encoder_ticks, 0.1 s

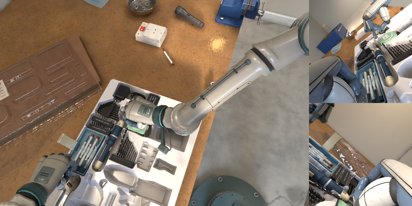R joints 118 17 44 98 18 49 -79, 655 5 106, 40 7 -91, 90 18 41, 0, tips 30 55 84, 17 55 121, 6 42 96, -10 36 90, -26 41 88. L joints 107 17 6 35 62 -83 -73, 702 222 121, 7 -16 -99, -35 92 -17, 0, tips 22 -45 80, 18 -50 119, 6 -36 86, -9 -32 78, -20 -32 71. Torso joints 765. Camera 440 162 738, 25 -36 -90, -84 -54 -2
3389,2236,2546,3165,2257,2611,1152,0,30,55,84,17,55,121,6,42,96,-10,36,90,-26,41,88,3264,2239,2122,2447,2754,1106,1213,0,22,-45,80,18,-50,119,6,-36,86,-9,-32,78,-20,-32,71,765

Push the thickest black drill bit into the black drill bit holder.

3389,2236,2546,3165,2258,2610,1151,0,22,46,80,17,50,119,6,37,88,-9,32,79,-19,34,76,3263,2239,2122,2447,2754,1106,1213,0,21,-45,80,18,-50,120,6,-36,87,-9,-32,78,-20,-32,71,765
